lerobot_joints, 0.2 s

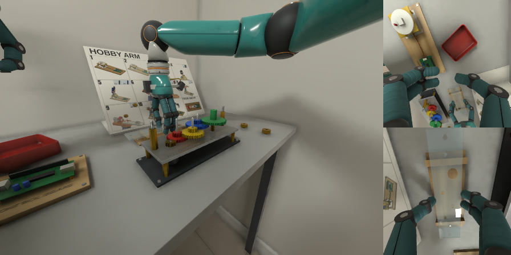R joints 101 47 -65 85 83 -93 -138, 567 -112 808, -1 -1 -100, -96 -28 1, 47, tips 0 -30 148, 12 34 149, -12 34 149. L joints 126 67 -81 102 -73 91 57, 507 159 952, 0 0 -100, 100 -9 0, 26, tips 0 22 129, 12 -21 131, -12 -21 131. Torso joints 375. Base. Camera 179 -38 938, 86 -38 -34, -40 -91 0
{"right_j1.pos": 100.6, "right_j2.pos": 47.3, "right_j3.pos": -64.6, "right_j4.pos": 84.8, "right_j5.pos": 83.0, "right_j6.pos": -93.2, "right_j7.pos": -137.7, "right_grip.pos": 37, "right_thumb_x.pos": 0.0, "right_thumb_y.pos": -30.4, "right_thumb_z.pos": 148.3, "right_index_x.pos": 11.5, "right_index_y.pos": 33.8, "right_index_z.pos": 148.8, "right_middle_x.pos": -11.5, "right_middle_y.pos": 33.7, "right_middle_z.pos": 148.8, "left_j1.pos": 126.1, "left_j2.pos": 67.0, "left_j3.pos": -81.5, "left_j4.pos": 101.6, "left_j5.pos": -72.9, "left_j6.pos": 90.8, "left_j7.pos": 57.2, "left_grip.pos": 20, "left_thumb_x.pos": 0.0, "left_thumb_y.pos": 21.8, "left_thumb_z.pos": 129.5, "left_index_x.pos": 11.5, "left_index_y.pos": -20.8, "left_index_z.pos": 130.7, "left_middle_x.pos": -11.5, "left_middle_y.pos": -21.0, "left_middle_z.pos": 130.7, "t1.pos": 374.7, "forward.pos": 0.0, "left.pos": 0.0, "turn_left.pos": 0.0}

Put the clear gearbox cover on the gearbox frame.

{"right_j1.pos": 102.0, "right_j2.pos": 48.6, "right_j3.pos": -63.3, "right_j4.pos": 86.9, "right_j5.pos": 84.6, "right_j6.pos": -95.5, "right_j7.pos": -136.5, "right_grip.pos": 26, "right_thumb_x.pos": 0.0, "right_thumb_y.pos": -17.0, "right_thumb_z.pos": 145.7, "right_index_x.pos": 11.5, "right_index_y.pos": 24.1, "right_index_z.pos": 148.0, "right_middle_x.pos": -11.5, "right_middle_y.pos": 23.6, "right_middle_z.pos": 147.0, "left_j1.pos": 126.1, "left_j2.pos": 67.1, "left_j3.pos": -81.5, "left_j4.pos": 101.6, "left_j5.pos": -72.9, "left_j6.pos": 90.8, "left_j7.pos": 57.2, "left_grip.pos": 21, "left_thumb_x.pos": 0.0, "left_thumb_y.pos": 21.7, "left_thumb_z.pos": 129.5, "left_index_x.pos": 11.5, "left_index_y.pos": -20.9, "left_index_z.pos": 130.6, "left_middle_x.pos": -11.5, "left_middle_y.pos": -21.4, "left_middle_z.pos": 130.6, "t1.pos": 374.8, "forward.pos": -0.2, "left.pos": 0.0, "turn_left.pos": 0.0}
